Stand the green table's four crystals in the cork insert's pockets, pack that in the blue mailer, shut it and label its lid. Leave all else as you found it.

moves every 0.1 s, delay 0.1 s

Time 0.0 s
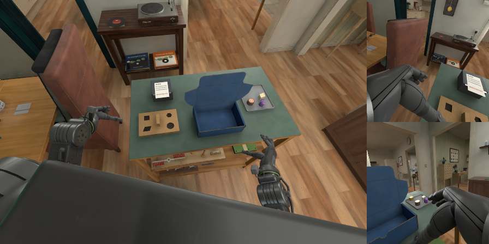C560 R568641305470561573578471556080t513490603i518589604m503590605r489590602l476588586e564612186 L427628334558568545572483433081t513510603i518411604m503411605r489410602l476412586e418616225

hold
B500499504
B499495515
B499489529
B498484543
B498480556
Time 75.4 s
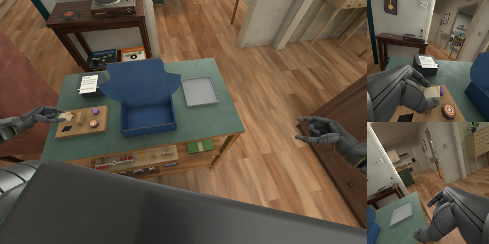C560 R586600302421547540545500589035t512506604i512572605m505536562r491534556l482532550e608584190 L371631330575563518524500403011t515477605i514444605m506462553r492464546l482465543e374571242

L472532496498501507500t500479493
L485536498
L494533499
L499523499
hold
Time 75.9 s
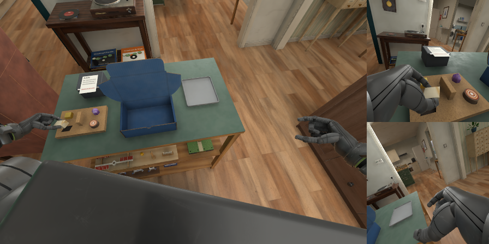C560 R586600302421547540545500589035t512506604i512572605m505536562r491534556l482532550e608584189 L364643329572568516523500403011t514477605i514444605m506462553r492464546l482465543e377579250

L500505499
hold
hold
hold
L501500499500497502500
L502502497499492504500
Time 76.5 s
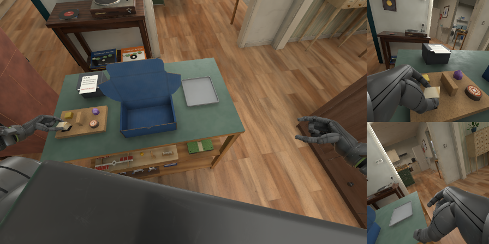C560 R586600302421547540545500589035t512506604i512572605m505536562r491534556l482532550e608584189 L364645329571568517523500403011t514477605i514444605m506462553r492464546l482465543e377580250

L502503496499489505500
L502504496499491504500
L501504498
L501505499
L500506500
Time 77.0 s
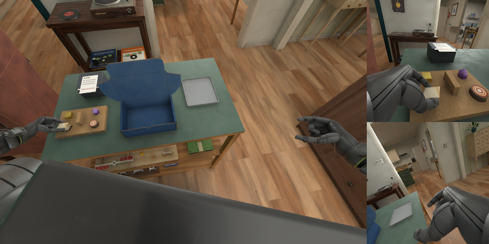C560 R586600303421547540545499589035t512506604i512572605m505536562r491534556l482532550e608584190 L364647329566572523533500406011t514477605i514444605m506462553r492464546l482465543e377578245

L500507500
L500506499
L501506499
L501505499
hold
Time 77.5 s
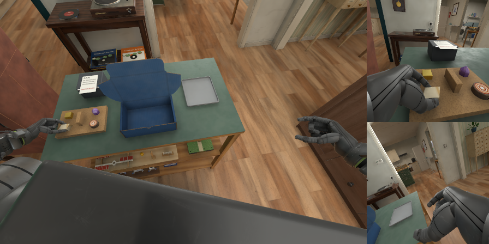C560 R586600302421547540545500589035t512506604i512572605m505536562r491534556l482532550e608584190 L364650329566572523533500406011t514477605i514444605m506462553r492464546l482465543e377580246

hold
hold
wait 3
L501500499
hold
hold
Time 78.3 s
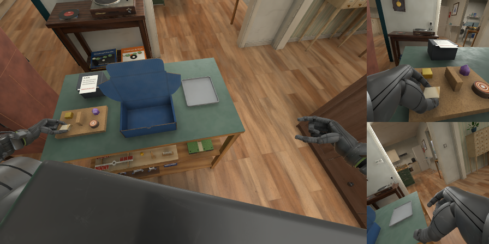C560 R586600302421547540545500589035t512506604i512572605m505536562r491534556l482532550e608584189 L364650329566572523533500406011t514477605i514444605m506462553r492464546l482465543e378581246

hold
Lt500486496i501514496
L501499499t500497499i500503499
Lt500501500i500499500
Lt501502500i501499500
